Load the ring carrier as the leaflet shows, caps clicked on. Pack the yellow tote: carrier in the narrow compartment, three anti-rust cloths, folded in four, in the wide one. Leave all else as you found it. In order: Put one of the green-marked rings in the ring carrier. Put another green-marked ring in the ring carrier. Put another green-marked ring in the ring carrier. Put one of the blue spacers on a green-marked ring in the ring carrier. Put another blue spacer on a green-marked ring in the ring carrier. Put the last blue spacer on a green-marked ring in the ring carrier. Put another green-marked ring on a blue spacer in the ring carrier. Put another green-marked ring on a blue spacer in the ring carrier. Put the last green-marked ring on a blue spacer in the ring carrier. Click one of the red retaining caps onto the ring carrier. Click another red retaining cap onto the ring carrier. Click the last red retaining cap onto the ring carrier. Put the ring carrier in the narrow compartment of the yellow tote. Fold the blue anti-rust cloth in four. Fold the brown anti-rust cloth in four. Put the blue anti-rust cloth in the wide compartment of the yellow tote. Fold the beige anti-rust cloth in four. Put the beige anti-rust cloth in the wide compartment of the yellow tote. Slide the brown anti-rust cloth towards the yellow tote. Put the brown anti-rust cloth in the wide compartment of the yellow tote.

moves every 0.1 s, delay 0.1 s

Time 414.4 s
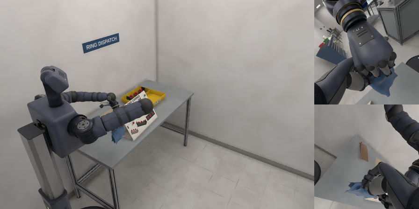C531 R422754572510599510429500570000t515539625i521550625m507549626r488548622l472549609e486664505 L434754586497600498428500570000t515462625i521448626m504450625r487453621l473451609e343710621

R500500499 B500500416
B500500415
B500500414
B500500414
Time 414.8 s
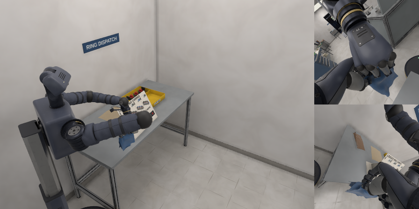C531 R439754554512599507448500586000t515539625i521551625m507549626r488548622l472549609e484664473 L454754564497600498448500585000t515462625i521447626m504449625r487453621l473451609e374710621

B500500415
B500500416
L500500500 B500500418
B500500420
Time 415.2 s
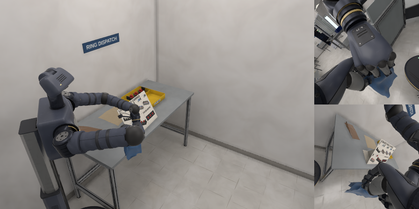C531 R451754531513599504472500596000t515539625i521551625m507549626r488548622l472549609e474664442 L468754537497600499471500596000t515462625i521447626m504449625r487453621l473451609e405710613

B500500423
B500500426
B500500430
B500500435
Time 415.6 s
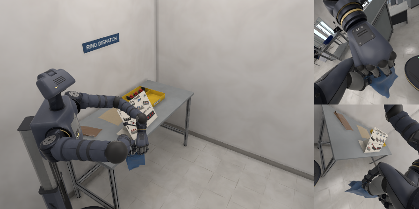C531 R457754508514599501494500600000t515539625i521551625m507550626r488548622l472549609e458664416 L474754511497600500494500600000t516461625i521447626m504450625r487453621l473451609e431710598

B500500440
B500500445
L500499501 B500500450
B500500457
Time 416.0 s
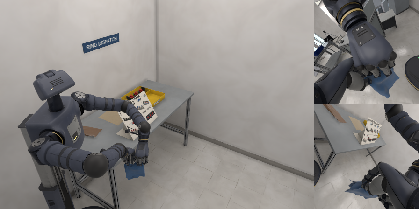C531 R457754490514599498513500599000t515539625i521551625m507550626r488548622l472549609e442664399 L475754489497600501513500599000t516461625i521447626m504450625r487453621l473451609e448710583

B500500463
B500500469
L500500502 B500500476
B500500483
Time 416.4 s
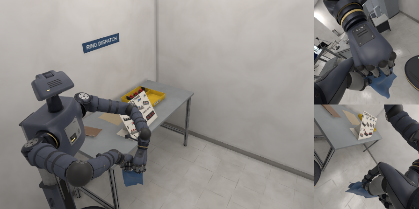C531 R456754478513599497524500597000t515539625i521551625m507550626r488548622l472549609e430664390 L473754475497600501524500597000t516461625i521447626m504450625r487453621l473451609e458710572

R500500502 B500500490
hold
B500500499
B500500498
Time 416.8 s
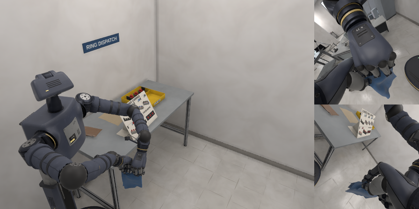C531 R455754475513599496528500596000t515539625i521551625m507550626r488548622l472549609e427664388 L472754471497600501527500596000t516461625i521447626m504450625r487453621l473451609e460710569

B500500496
B500500495
B500500493
B500500491
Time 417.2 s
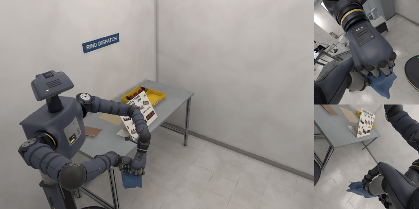C531 R455754475513599496529500596000t515539625i521551625m507550626r488548622l472549609e426664387 L472754471497600501528500596000t516461625i521447626m504450625r487453621l473451609e461710568

B500500490
B500500489
B500500488
B500500486
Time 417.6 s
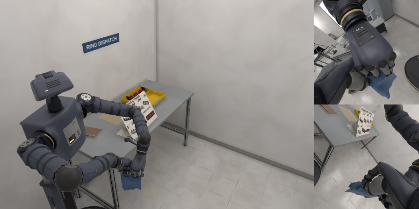C531 R454754472513599496531500595000t515539625i521551625m507550626r488548622l472549609e423664385 L471754467497600501531500595000t516461625i521447626m504450625r487453621l473451609e463710565

B500500485
B500500485
B500500484
B500500483
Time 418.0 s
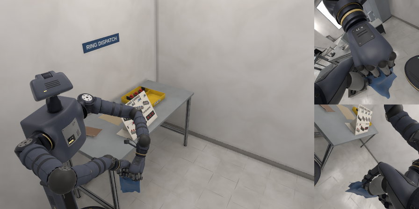C531 R453754468513599495535500594000t515539625i521551625m507550626r488548622l472549609e418664382 L470754462497600501535500594000t516461625i521447626m504450625r487453621l473451609e466710560

B500500483
B500500483
B500500482
B500500482
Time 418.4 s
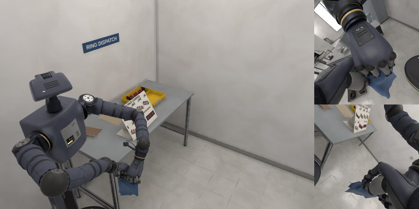C531 R452754463513599494540500592000t515539625i521551625m507550626r488548622l472549609e412664379 L468754457497600502540500592000t516461625i521447626m504450625r487453621l473451609e469710554

B500500482
B500500483
B500500483
B500500483
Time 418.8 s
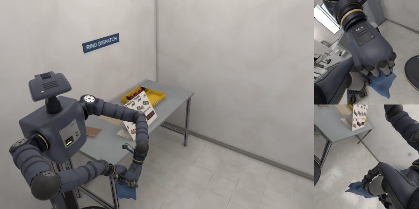C531 R450754458512599494545500589000t515539625i521551625m507550626r488548622l472549609e405664377 L466754451497600502545500589000t516461625i521447626m504450625r487453621l473451609e472710548

B500500483
B500500484
B500500485
B500500486
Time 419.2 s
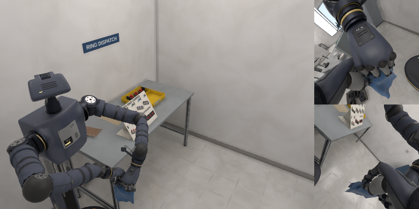C531 R448754453512599493549500587000t515539625i521551625m507550626r488548622l472549609e399664374 L464754445497600502549500587000t516461625i521447626m504450625r487453621l473451609e474710543

B500500488
B500500489
B500500490
B500500490
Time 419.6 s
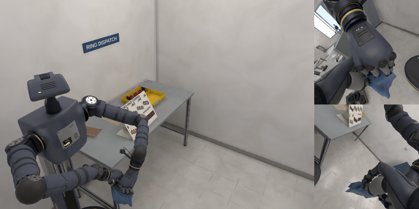C531 R446754450512599493553500585000t515539625i521551625m507550626r488548622l472549609e395664373 L462754441497600502552500585000t516461625i521447626m504450625r487453621l473451609e476710538

B500500492
B500500494
B500500496
B500500497
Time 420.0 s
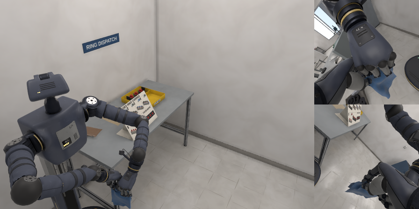C531 R445754448511599492555500584000t515539625i521551625m507550626r488548622l472549609e392664372 L460754439497600502554500584000t516461625i521447626m504450625r487453621l473451609e477710535

hold
hold
hold
hold
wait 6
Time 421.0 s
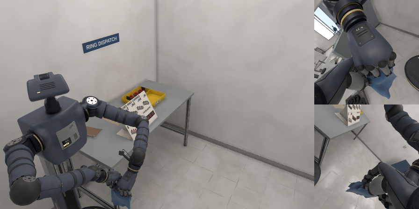C531 R444754447511599492555500583000t515539625i521551625m507550626r488548622l472549609e391664372 L460754438497600502555500584000t516461625i521447626m504450625r487453621l473451609e477710535

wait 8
B500500499
B500500497
hold
hold
hold
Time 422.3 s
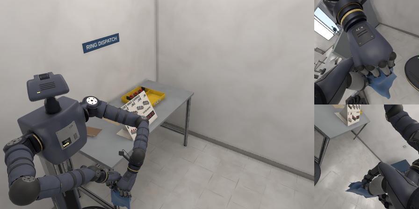C531 R444754447511599492556500583000t515539625i521551625m507550626r488548622l472549609e391664372 L460754438497600502555500583000t516461625i521447626m504450625r487453621l473451609e478710534

hold
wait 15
B500500501
B497500507
B493500520
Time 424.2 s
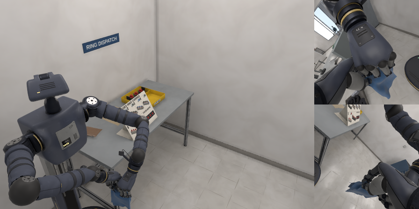C531 R444754447511599492555500583000t515539625i521551625m507550626r488548622l472549609e391664372 L460754438497600502555500583000t516461625i521447626m504450625r487453621l473451609e477710534

B488500535
R499499503 B483499548
R499499504 L499499504 B478499559
B476499567
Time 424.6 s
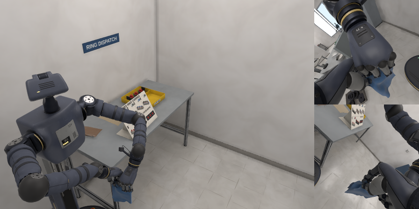C531 R445754457512599494548500588000t515539625i521551625m507550626r488548622l472549609e398664377 L461754449497600502547499588000t516461625i521447626m504450625r487453621l473451609e469710547

L499499502 B474498572
B473498575
R500500500 B473498573
B475498569
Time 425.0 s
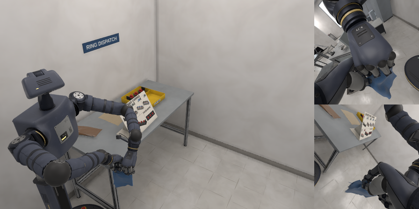C531 R440754481513599496528500596000t515539625i521551625m507550626r488548622l472549609e412664393 L458754477497600501528500596000t516461625i521447626m504450625r487453621l473451609e446710574

B477499563
B481499553
R500500498 B485499541
R501500497 B490499528
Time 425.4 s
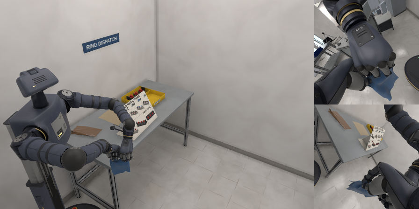C531 R432754502514599498509500600000t515539625i521551625m507550626r488548622l472549609e421664410 L450754501497600500509500600000t516461625i522447626m504450625r487453621l473451609e420710594

L502500497 B495500513
hold
R501501498
L501501499
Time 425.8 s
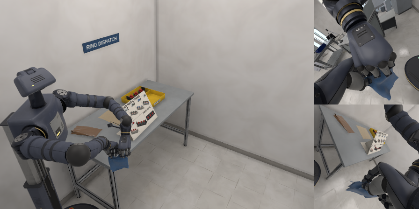C531 R430754506514599499504500600000t515539625i521551625m507550626r488548622l472549609e423664414 L447754507497600500504500600000t516461625i522447626m504450625r487453621l473451609e413710598

hold
hold
hold
hold
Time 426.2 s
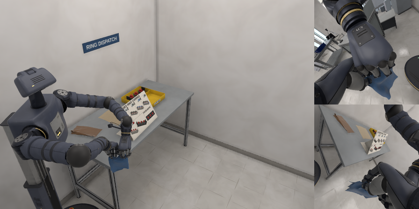C531 R430754506514599499504500600000t515539625i521551625m507550626r488548622l472549609e423664414 L448754506497600500504500600000t516461625i522447626m504450625r487453621l473451609e413710598

hold
hold
hold
hold
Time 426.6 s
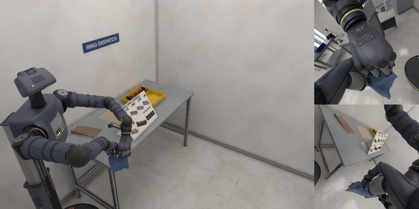C531 R430754506514599499504500600000t515539625i521551625m507550626r488548622l472549609e423665414 L448754506497600500504500600000t516461625i522447626m504450625r487453621l473451609e413710598

hold
B500500498
B500500491
B500500479
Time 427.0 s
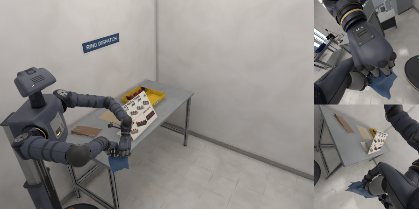C531 R430754506514599499504500600000t515539625i521551625m507550626r488548622l472549609e423664414 L448754506497600500504500600000t516461625i522447626m504450625r487453621l473451609e413710598

B500500465
B500500453
R500500497 L499500497 B500500443
B500500435
